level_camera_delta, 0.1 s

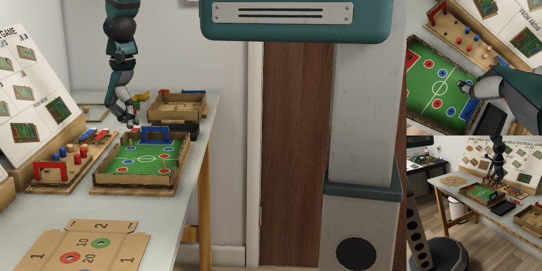R -175 372 1177, 58 80 -15, -78 60 20, 0, tips 55 48 115, 20 45 119, 5 40 64. Base. Camera 463, -1 33 94, 100 2 0

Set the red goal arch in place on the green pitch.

R465500460500500500500t502500499i500500500m500500500 B500500500
